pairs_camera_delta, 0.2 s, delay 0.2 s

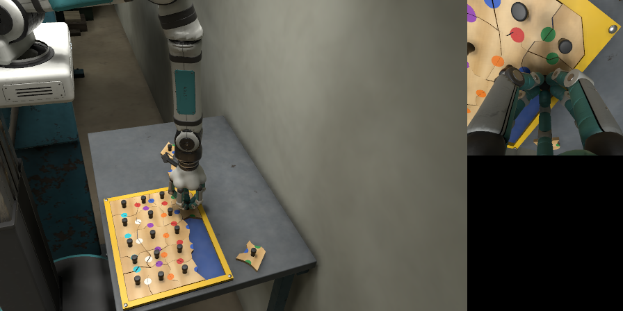R -142 144 1209, -9 78 62, 99 12 -1, 16, tips 0 -16 146, 15 -5 146, 9 13 146, -10 13 146, -15 -5 146. Base. Camera 1751, 9 -78 -62

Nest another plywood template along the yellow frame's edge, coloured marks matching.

position x=-4 y=-38 z=-2 rotation rx=+1.1 ry=-10.7 rz=-8.4 grip=+10 thumb thumb_x=+0 thumb_y=-5 thumb_z=+0 index index_x=+5 index_y=-2 index_z=+0 middle middle_x=+4 middle_y=+4 middle_z=+0 ring ring_x=-3 ring_y=+5 ring_z=+0 little little_x=-5 little_y=-2 little_z=+0
